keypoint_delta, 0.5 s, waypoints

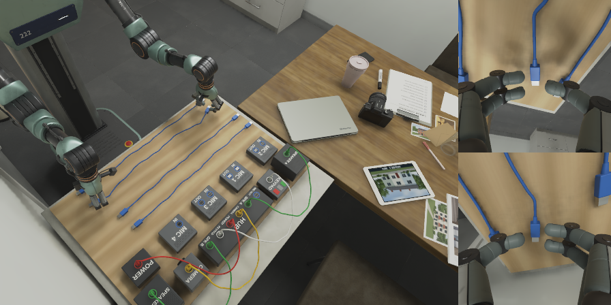R -374 965 403, -10 99 -8, 60 0 -80, 24, tips 0 -21 129, 12 20 130, -12 20 130. L -13 965 835, 6 99 12, -91 0 42, 24, tips 0 22 130, 12 -20 131, -12 -20 131. Base. Camera 1006, 7 84 53, 100 -8 0

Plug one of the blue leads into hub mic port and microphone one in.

R500531498505500496493501506t500505500i500497500m500497500 L499532493503500496492500506t500496500i500503500m500503500 B500500500
